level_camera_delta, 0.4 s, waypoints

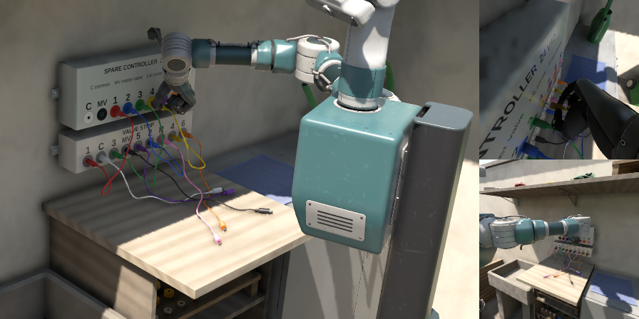R -137 656 1866, -49 86 16, 64 23 73, 1, tips 18 35 106, 20 58 107, 7 45 62, -10 43 55, -22 42 50. Base. Camera 864, 3 38 92, 100 -9 0

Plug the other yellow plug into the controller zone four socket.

R495497502497504497499t501508496i501492496m500500500r500500500l501500501 B500500500
